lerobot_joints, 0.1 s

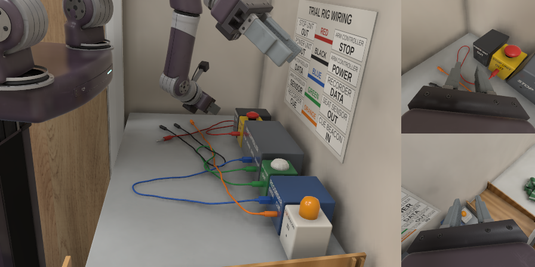R joints -4 -8 40 102 81 -25 118, 536 -253 388, 73 -37 -57, -45 -89 1, 34. L joints -15 40 44 104 71 -62 172, 406 289 114, 42 75 -51, 76 -60 -25, 34. Torso joints 796. Base. Camera 451 -835 483, -6 92 -38, 99 9 6
{"right_j1.pos": -3.6, "right_j2.pos": -8.5, "right_j3.pos": 39.7, "right_j4.pos": 101.5, "right_j5.pos": 81.0, "right_j6.pos": -25.0, "right_j7.pos": 118.0, "right_grip.pos": 36, "left_j1.pos": -14.9, "left_j2.pos": 40.2, "left_j3.pos": 44.5, "left_j4.pos": 103.6, "left_j5.pos": 71.0, "left_j6.pos": -62.0, "left_j7.pos": 172.5, "left_grip.pos": 36, "t1.pos": 796.1, "forward.pos": 0.0, "left.pos": 0.0, "turn_left.pos": 0.0}

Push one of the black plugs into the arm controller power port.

{"right_j1.pos": -3.6, "right_j2.pos": -7.6, "right_j3.pos": 37.7, "right_j4.pos": 102.6, "right_j5.pos": 81.1, "right_j6.pos": -24.9, "right_j7.pos": 117.8, "right_grip.pos": 36, "left_j1.pos": -15.7, "left_j2.pos": 42.6, "left_j3.pos": 45.2, "left_j4.pos": 96.7, "left_j5.pos": 86.7, "left_j6.pos": -63.6, "left_j7.pos": 172.5, "left_grip.pos": 36, "t1.pos": 793.2, "forward.pos": -0.1, "left.pos": 0.0, "turn_left.pos": 0.0}
